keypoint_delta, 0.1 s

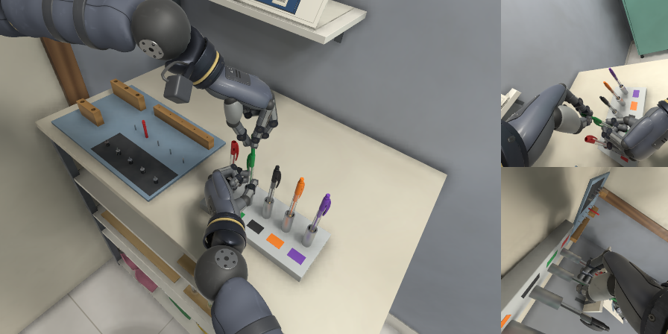R 31 451 389, 62 18 76, -77 0 63, 7, tips 15 36 125, 23 57 125, 6 58 126, -10 41 61, -22 40 55. L 31 345 394, 14 99 3, -98 14 -12, 0, tips 15 -38 124, 23 -49 125, 7 -56 125, -10 -40 65, -22 -39 58. Base. Camera 553, 6 72 69, 100 -8 0

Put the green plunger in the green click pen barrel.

R500500500495500504505500496t500506498i500498499m500498499r500500500l500500500 L500500500496501499504499500t500502500i500499500m500498500r500500501l500500500 B500500500
